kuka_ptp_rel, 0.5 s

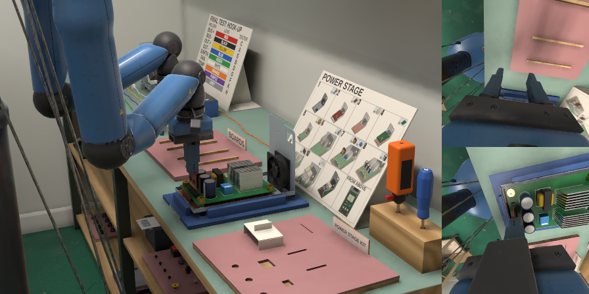R joints -41 0 108 0 -108 -49, 343 13 110, 0 0 -100, 100 0 0, 1. L joints 7 -8 122 0 -113 -97, 368 252 137, 0 0 -100, 100 0 0, 50. Torso joints 729. Base. Camera -138 -1462 704, 33 88 -33, 93 -36 -3

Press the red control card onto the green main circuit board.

R: PTP_REL {A1 -0.01, A2 -0.31, A3 -1.42, A4 0.00, A5 1.69, A6 0.52}
R: GRIP(0.4)
